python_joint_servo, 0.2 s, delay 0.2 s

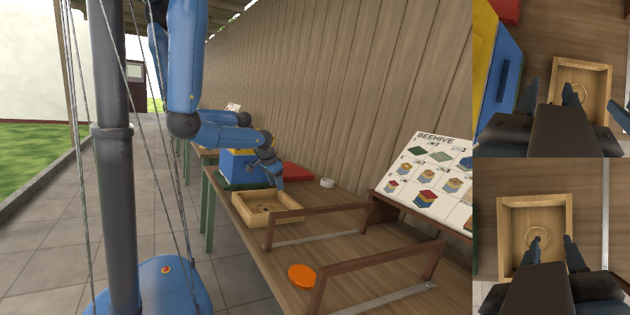R joints -5 -10 95 -3 -58 7, 468 -192 864, 46 0 -89, -2 -100 -1, 44. L joints -33 4 88 -15 -62 25, 519 -14 920, 54 -9 -84, -20 -98 -2, 44. Torso joints 828. Base. Camera -135 -834 1227, 50 82 -29, 86 -50 9
right.servo_j([-0.083, -0.171, 1.651, -0.045, -1.009, 0.116])
right.gripper.move(0.044)
left.servo_j([-0.583, 0.071, 1.533, -0.256, -1.080, 0.436])
left.gripper.move(0.044)
torso.move(0.828)
base.move(0.000, 0.000, 0.000)

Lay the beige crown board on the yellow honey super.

right.servo_j([0.002, -0.152, 1.478, -0.098, -0.847, 0.210])
left.servo_j([-0.612, 0.151, 1.163, -0.268, -0.879, 0.566])
